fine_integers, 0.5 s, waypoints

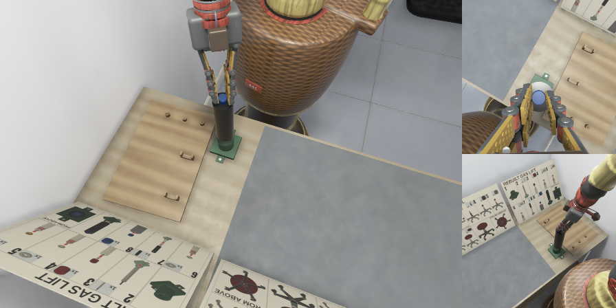R 376 22 267, 18 20 -96, 75 -67 0, 20. Camera 653 258 752, -32 -25 -92, -59 81 -1
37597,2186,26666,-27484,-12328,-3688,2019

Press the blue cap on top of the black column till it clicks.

37550,2193,26774,-27458,-12322,-3680,5035
